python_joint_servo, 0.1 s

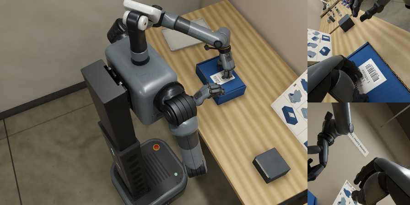R joints -4 30 -64 99 -98 -86 103, 411 -95 974, 87 -35 -35, 38 0 93, 14, tips 17 32 123, 25 62 125, 6 62 124, -14 62 120. L joints 57 38 -69 88 85 -60 -42, 547 29 900, 3 18 -98, 9 98 18, 40, tips 17 -19 123, 26 -75 124, 6 -75 124, -13 -40 67. Torso joints 754. Base. Camera -283 -660 2219, 27 47 -84, 83 -55 -5
right.servo_j([-0.065, 0.527, -1.118, 1.735, -1.716, -1.502, 1.801])
right.gripper.move(0.014)
right.move_thumb(0.017, 0.032, 0.123)
right.move_index(0.025, 0.062, 0.125)
right.move_middle(0.006, 0.062, 0.124)
right.move_ring(-0.014, 0.062, 0.120)
left.servo_j([0.988, 0.664, -1.197, 1.538, 1.476, -1.051, -0.737])
left.gripper.move(0.040)
left.move_thumb(0.017, -0.019, 0.123)
left.move_index(0.026, -0.075, 0.124)
left.move_middle(0.006, -0.075, 0.124)
left.move_ring(-0.013, -0.040, 0.067)
torso.move(0.754)
base.move(0.000, 0.000, 0.000)

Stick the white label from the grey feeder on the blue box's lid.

right.servo_j([-0.064, 0.526, -1.117, 1.736, -1.714, -1.501, 1.801])
right.gripper.move(0.026)
right.move_thumb(0.017, 0.023, 0.123)
right.move_index(0.026, 0.070, 0.125)
right.move_middle(0.006, 0.071, 0.124)
right.move_ring(-0.015, 0.071, 0.120)
left.servo_j([0.993, 0.664, -1.202, 1.538, 1.470, -1.064, -0.723])
left.gripper.move(0.045)
left.move_thumb(0.017, -0.018, 0.123)
left.move_index(0.027, -0.083, 0.126)
left.move_middle(0.006, -0.075, 0.126)
